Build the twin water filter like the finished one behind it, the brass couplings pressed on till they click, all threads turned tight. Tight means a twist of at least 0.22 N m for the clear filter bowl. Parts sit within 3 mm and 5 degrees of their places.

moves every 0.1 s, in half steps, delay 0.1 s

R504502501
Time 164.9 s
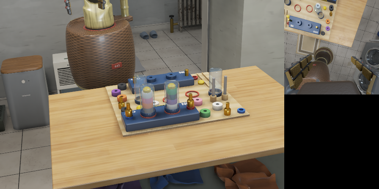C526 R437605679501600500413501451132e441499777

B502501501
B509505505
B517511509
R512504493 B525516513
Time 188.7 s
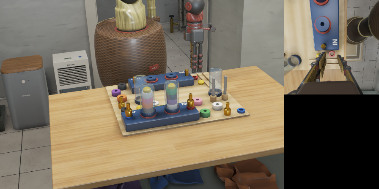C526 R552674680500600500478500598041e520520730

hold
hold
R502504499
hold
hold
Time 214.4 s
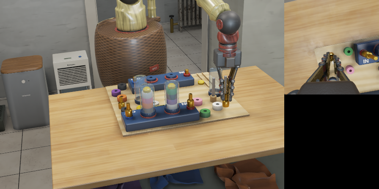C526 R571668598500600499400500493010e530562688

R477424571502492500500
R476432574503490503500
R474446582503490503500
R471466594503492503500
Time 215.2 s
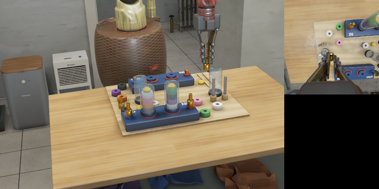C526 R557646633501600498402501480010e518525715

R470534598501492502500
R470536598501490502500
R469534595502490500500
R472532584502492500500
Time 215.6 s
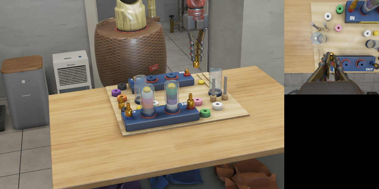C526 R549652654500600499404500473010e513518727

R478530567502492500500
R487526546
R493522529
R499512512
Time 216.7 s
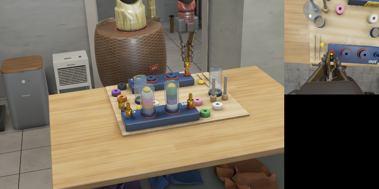C526 R542659671500600500405500468010e510515734

R500518498502502500500
R500520498500516500500
R502514499500530500500
R504510501500538500500
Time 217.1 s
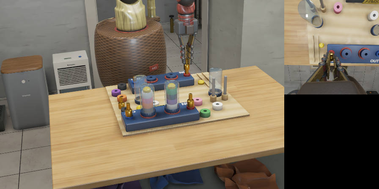C526 R542662670500600500403500476010e510516732

R504508501500540500500
R504508501500540500500
R504508499500536500500
R504508499502522500500
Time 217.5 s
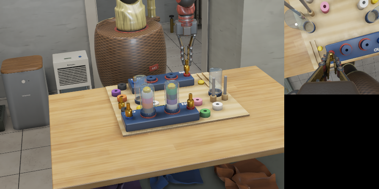C526 R542663671500600500400500504010e511516732

hold
R502504499500502500500
hold
R504504501500500502500
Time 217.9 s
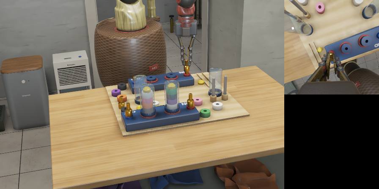C526 R542663670501600500401501511010e511517731

hold
hold
R504512499
R502520499
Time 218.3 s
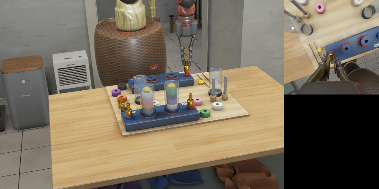C526 R542663671500600500401500511010e511517732

R502526500
R504530501
R504528501
R504536501
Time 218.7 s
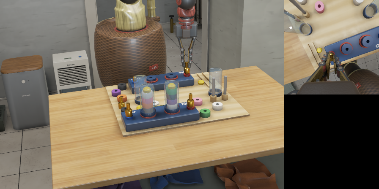C526 R542665670500600500401500511010e512518730

R504542501
R504544501
R504540501
hold
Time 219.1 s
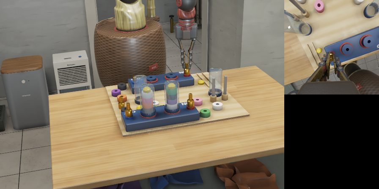C526 R542667670500600500401500511009e513519729

hold
R504528501
R502518500
R501508502
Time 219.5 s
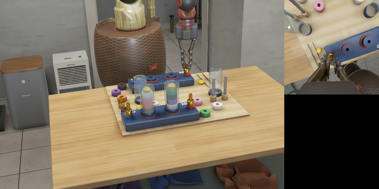C526 R542667670500600500401500511009e513519728

R501502502
R503500503
hold
hold
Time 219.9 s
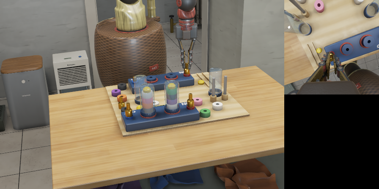C526 R542667670500600500401500511009e512519730

R504500501500500500510
hold
hold
hold
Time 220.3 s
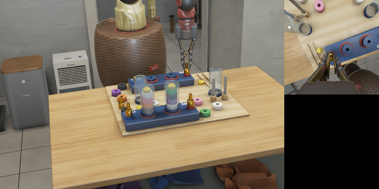C526 R542667670500600499401500511009e512518730

hold
hold
hold
hold
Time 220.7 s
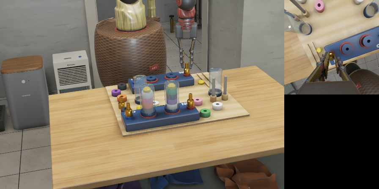C526 R542666671500600500401500511020e512518730

hold
hold
R502466499500500500505
R497432495
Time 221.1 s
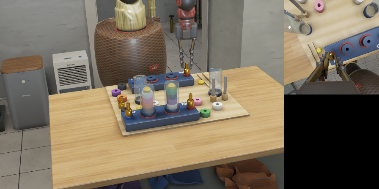C526 R542666671500600500401500511020e512518730

R474426479
R445452462502498500500
R425478443502496500500
R417494435501496502500
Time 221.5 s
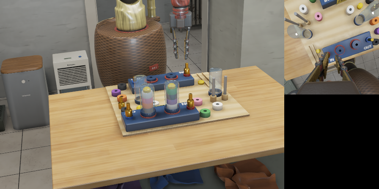C526 R534652665501600500400501510025e506513735

R415502436
R417500437500498502500
R416498439500496502500
R414498438
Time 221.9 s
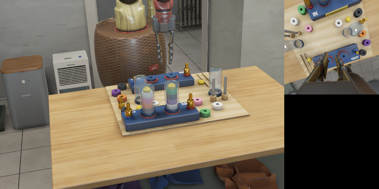C526 R516652651501600500400501508025e499514729

R415500436499496504500
R415500436
R415500436500498502500
R415502436498496501500
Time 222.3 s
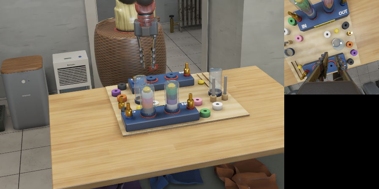C526 R498651637500600501400500505025e492517721

R415504436
R418508439500498502500
R429530446500496502500
R443558455
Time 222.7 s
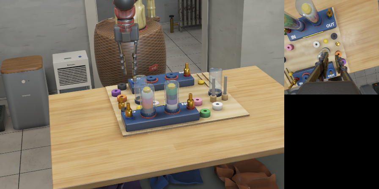C526 R480652624501600501400501503025e485521712

R462572468500496502500
R476568480
R488552489
R493536494
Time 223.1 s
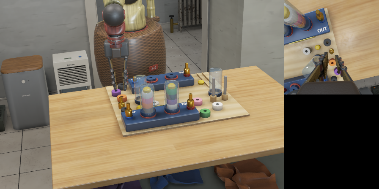C526 R471665617501600501400501501025e480530702

R499518498
hold
hold
hold
hold
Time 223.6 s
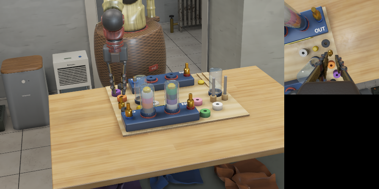C526 R470668617500600500400500501025e479533700

hold
R504502499
R507500498
hold
R504502499
hold
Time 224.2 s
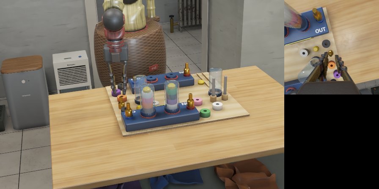C526 R471668616500600500400500501025e480533700

hold
R506526499
R509550498
R508556500
R504540499
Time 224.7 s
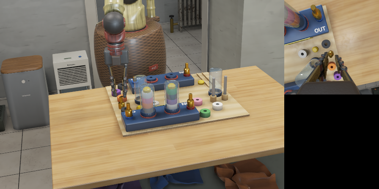C526 R471672616500600500400500501025e480535698

R502522500
hold
R504502501
hold
